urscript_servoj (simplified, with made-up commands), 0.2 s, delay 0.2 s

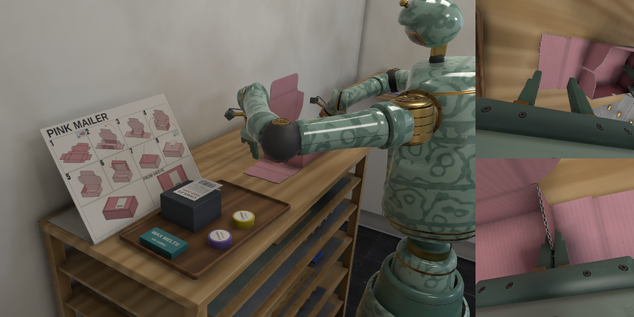R joints 83 49 -92 120 67 -89 105, 518 -194 19, 54 0 -84, 0 -100 0, 2. L joints 91 54 -82 105 121 -83 72, 507 182 103, 11 -42 -90, -5 -91 42, 44. Torso joints 301. Base. Camera -127 1254 606, 51 -76 -39, -83 -56 2
right: servoj([1.4417, 0.8560, -1.6091, 2.0982, 1.1716, -1.5486, 1.8363])
right: rq_move(249)
left: servoj([1.5886, 0.9350, -1.4265, 1.8369, 2.1104, -1.4439, 1.2512])
left: rq_move(154)
set_torso([0.301])
set_base([0.000, 0.000, 0.0000])

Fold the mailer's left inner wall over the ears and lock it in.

right: servoj([1.3698, 0.9803, -1.5386, 2.1037, 1.1072, -1.2379, 1.7256])
right: rq_move(254)
left: servoj([1.4785, 1.0173, -1.3898, 1.7698, 2.1773, -1.3873, 1.0353])
set_base([0.000, 0.000, -0.0001])
